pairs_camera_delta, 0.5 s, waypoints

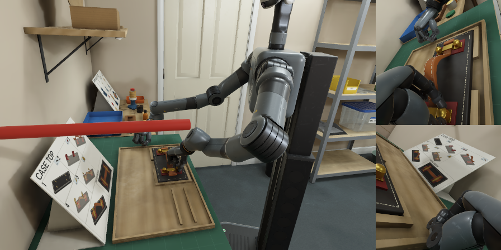R -257 123 1264, -25 97 1, -43 -10 -90, 0, tips 36 61 82, 22 21 99, 6 44 75, -13 40 67. L -47 189 1041, -8 91 41, 75 32 -57, 1, tips 13 -34 122, 25 -60 124, 6 -44 67, -13 -41 59. Base. Camera 1440, 5 -92 -38

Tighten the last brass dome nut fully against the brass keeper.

R: position x=+1 y=+4 z=+1 rotation rx=+0.0 ry=+0.1 rz=+0.0 grip=+2 thumb thumb_x=-7 thumb_y=-19 thumb_z=+7 index index_x=+5 index_y=+59 index_z=+23 middle middle_x=+0 middle_y=+0 middle_z=+0 ring ring_x=+0 ring_y=+0 ring_z=+1 | L: position x=-2 y=-1 z=-1 rotation rx=-0.1 ry=+1.9 rz=+0.8 grip=-1 thumb thumb_x=+10 thumb_y=-27 thumb_z=-12 index index_x=-2 index_y=+29 index_z=-15 middle middle_x=+0 middle_y=-1 middle_z=-3 ring ring_x=+0 ring_y=-1 ring_z=-1 | base forward=+0 left=+0 turn_left=+0.0
